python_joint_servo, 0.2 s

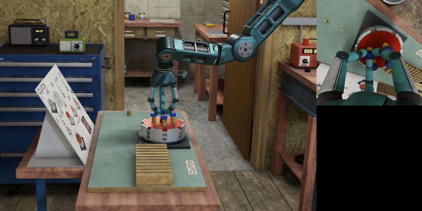R joints -13 35 63 -40 -101 -88, 561 42 122, 0 1 -100, -8 100 1, 17, tips 0 -15 151, 15 8 151, -16 9 152. Torso joints 839. Base. Camera 555 1655 597, 1 -96 -27, -100 -2 2
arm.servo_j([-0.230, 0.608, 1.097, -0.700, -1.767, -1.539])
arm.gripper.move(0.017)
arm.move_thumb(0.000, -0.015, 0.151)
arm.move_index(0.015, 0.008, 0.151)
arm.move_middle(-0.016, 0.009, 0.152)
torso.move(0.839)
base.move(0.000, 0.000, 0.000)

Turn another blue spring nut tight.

arm.servo_j([-0.229, 0.611, 1.094, -0.700, -1.770, -1.533])
arm.move_thumb(0.000, -0.016, 0.150)
arm.move_middle(-0.017, 0.009, 0.152)
